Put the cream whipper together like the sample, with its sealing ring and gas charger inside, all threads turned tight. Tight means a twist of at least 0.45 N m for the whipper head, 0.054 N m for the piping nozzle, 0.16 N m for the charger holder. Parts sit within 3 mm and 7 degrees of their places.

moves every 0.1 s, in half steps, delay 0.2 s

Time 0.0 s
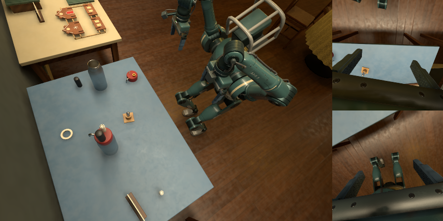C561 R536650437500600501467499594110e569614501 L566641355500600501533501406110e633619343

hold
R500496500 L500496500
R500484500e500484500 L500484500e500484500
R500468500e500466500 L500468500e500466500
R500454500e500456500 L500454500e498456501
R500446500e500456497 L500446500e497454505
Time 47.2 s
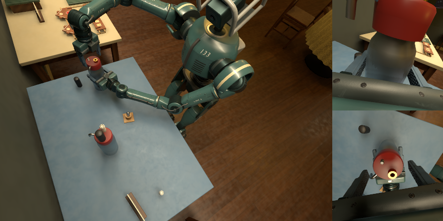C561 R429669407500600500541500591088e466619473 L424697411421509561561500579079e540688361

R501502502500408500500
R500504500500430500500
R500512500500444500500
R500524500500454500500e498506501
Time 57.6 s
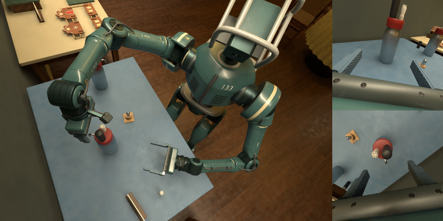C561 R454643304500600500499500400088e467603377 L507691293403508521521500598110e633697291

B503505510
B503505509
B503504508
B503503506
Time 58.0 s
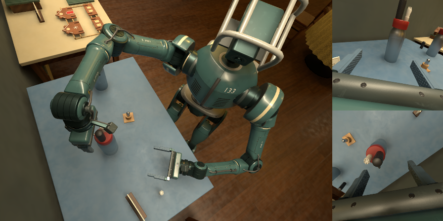C561 R458644298500600500502500400088e468603370 L510691287402509518518500598110e638697290

B502502504
B501502503
hold
hold
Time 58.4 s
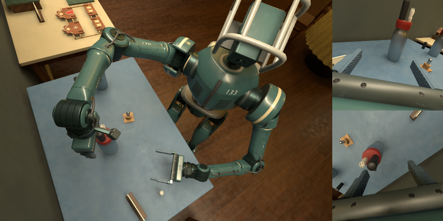C561 R460643293500600500504500400088e469603366 L513691284402508516516500599110e640697289

hold
hold
hold
hold
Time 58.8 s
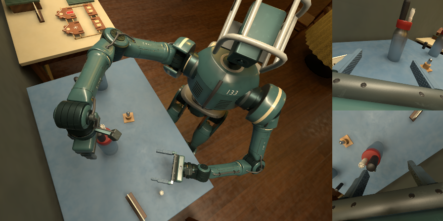C561 R461643292500600500504500400088e469603366 L514691283402509516516500599110e640697289

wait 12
R503490497 L504492499
R508484494 L513484497
R523492483 L530472493
R540510473500500500494 L546464490
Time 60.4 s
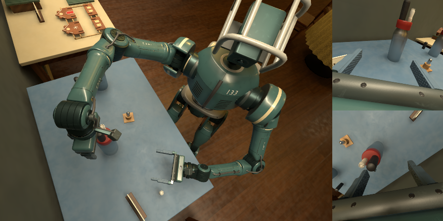C561 R461643292500600500504500400088e469602365 L514690283402509516516500599110e641696289

R559536461 L565456484
R570556453500500500485 L580448479
R579570451500498500500 L587446479
R582576451500494500477 L590444479
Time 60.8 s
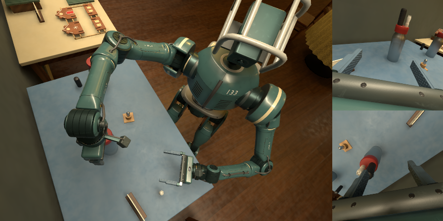C561 R469645287500600500504500400088e472602361 L524682281402509516516500599110e650692287

R582580451500490500500 L590444479
R583582453499490498482 L591444478
R582582457499492498500 L591444478
R580584458500494500491 L590444479
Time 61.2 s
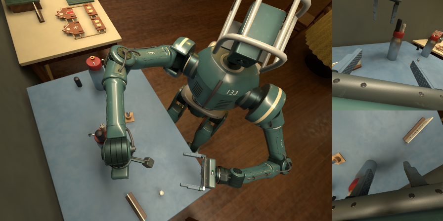C561 R487661276500600501509501400065e476608350 L543670276402509515516500599110e668682287

R579584457 L590444479
R580586458498498501497 L591442478
R578586460 L588442477500500500500
R575584462 L584444478
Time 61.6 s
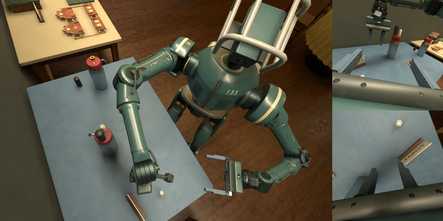C561 R505680266500600501513501401047e485617338 L563658272402509516516500599110e683671294

R565578468 L573452480
R553568476 L558462482
R534548484 L539474488
R516530491 L523484493
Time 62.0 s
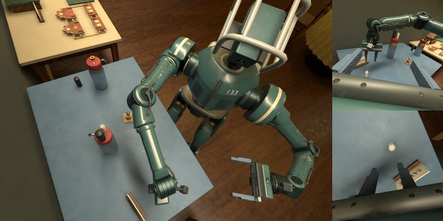C561 R521698259499600500514500401044e497628328 L581646268402509516516500599110e691667301

R505514496 L510492497
hold
hold
hold
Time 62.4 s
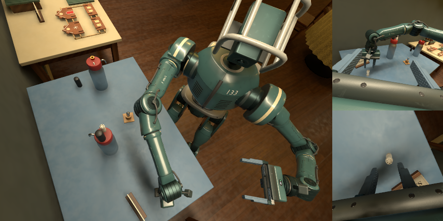C561 R526706256499600500514500401044e502633325 L587641266402509516516500599110e691668303

R500502500500492500500
R500508500500478500500
R503514497500456500500
R505520496500438500500
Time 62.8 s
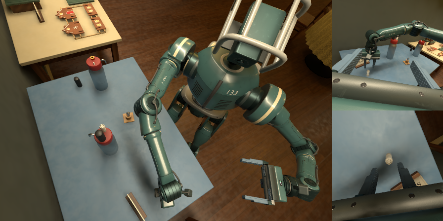C561 R526706256499600500518500402044e502633325 L587641266402508516516500599110e691669303

R502528496500422500500
R502532496500414500500
R502540499500418500500
R502544499500432500500
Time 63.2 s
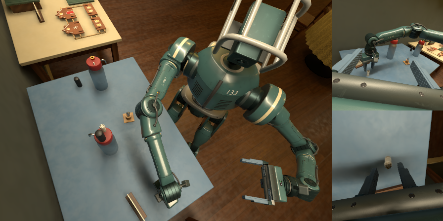C561 R527711255500600500563500422044e503637325 L587641266402508516516500599110e691669303

R500538500500460500500
R500526500500486500468
hold
hold
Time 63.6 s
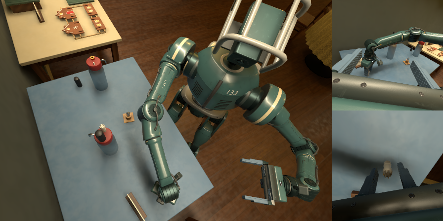C561 R527719255500600500589500454044e505643324 L587641266402508516516500599110e691669303

R500500500
hold
hold
hold
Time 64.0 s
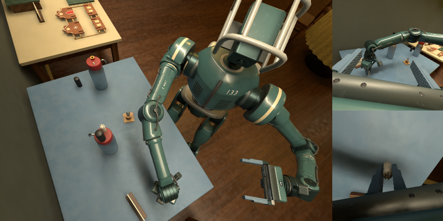C561 R527720255500600500589500454019e505644324 L587641266402508516516500599110e691669303

hold
R500486500
R500470500
R500462500
R500464500e497472497
R500478500
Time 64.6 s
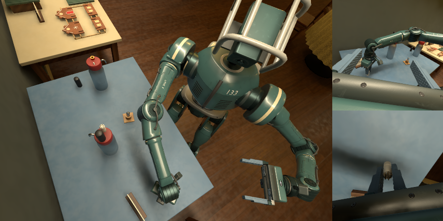C561 R527717255500600500589500454019e504642324 L587641266402508516516500599110e691669303

hold
hold
hold
B499499500
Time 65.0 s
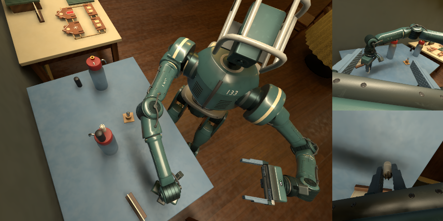C561 R527712255500600500589500454019e504638324 L587641266402508516516500599110e691669303

B497496500
B494493500
B491489501
B487485501
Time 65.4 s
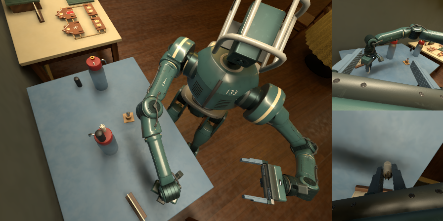C561 R526712256500600500589500454019e503638325 L586642267402508516516500599110e691669304

B484481501
B481477501
B479474502
B477472502
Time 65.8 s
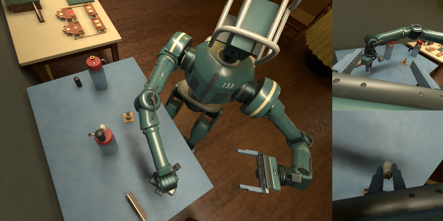C561 R524712265500600500589500454019e501638333 L584641276402508516516500599110e689669312

B475469501
B472467501
B471465502
B470464502
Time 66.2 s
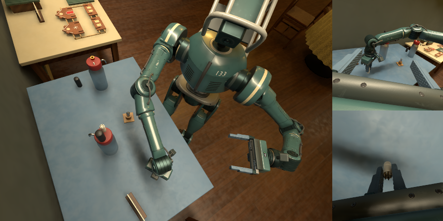C561 R520712278500600500589500455019e496638347 L579642289402508515515500599110e684669327

B470463502
B469462502
B468462502
B468462502
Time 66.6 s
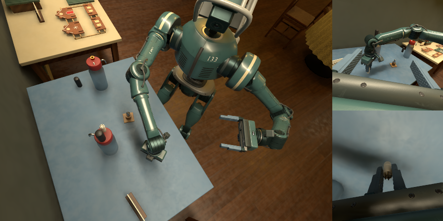C561 R513712300500600500589500455019e489638366 L572641311401508515515500599110e677669347

B470463502
B471464502
B472466502
B472467502
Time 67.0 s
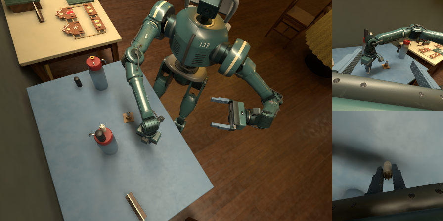C561 R506712320500600500590500456019e482638386 L566641332401508514514500599110e670669369

B474469502
B477472502
B480475501
B482478501
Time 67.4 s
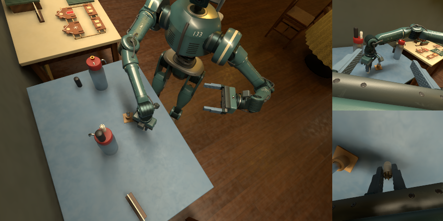C561 R500712337500600500590500456019e476638404 L560641349401508513514500599110e664669387

B484481501
B487485501
B491489501
B494493500
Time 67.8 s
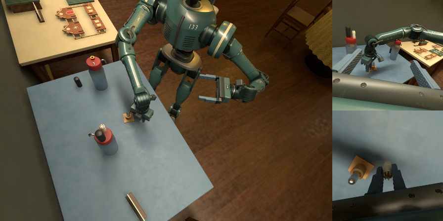C561 R496712348500600500590500457019e472638415 L556641361401508513513500599110e660669399

B497497500
hold
L502500499
hold
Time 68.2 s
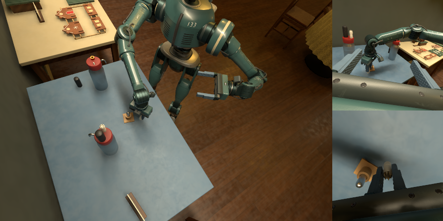C561 R496712351500600500590500457019e470638419 L555641364401508513513500599110e659669404

hold
R498488501500488500500 L488500505
R497474503500474500500 L474502509
R485452510500452500500 L450514519500502500500
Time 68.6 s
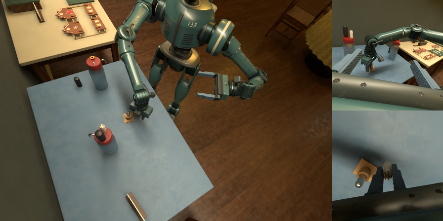C561 R496712351500600500591500458019e471638419 L555641364401508513513500599110e659669404

R472436519500430500500 L428528527
R458432528500418500500 L411540531500502500500e472504458
R452436536502414499500 L405548533500504500500e446546454
R444436542502408499500 L396552536500506500500e430560452
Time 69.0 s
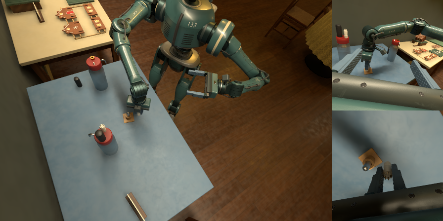C561 R491701354500600500600500499019e465632422 L543646368401509514514500599110e658665399

R437438546500400500500 L389554539500506500500e419554451
R432440550500398500500 L386556542500504500500e413552456
R430444554501396502500 L386558542500504500500e406552464
R430446554501396502500 L387558543500506500500e397560477
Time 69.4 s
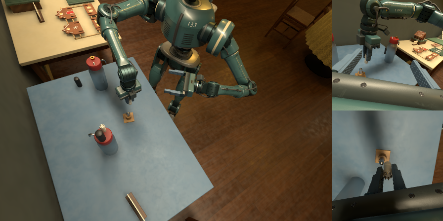C561 R478687363500600499576500565019e451624431 L520658376402508518518500598110e644675389

R429448555502398499500 L387558543500506500500e389564492
R429450558502396499500 L386558542499504498500
R429452558501396502500 L386558542499504498500
R427452559501396502500 L384558543500504500500
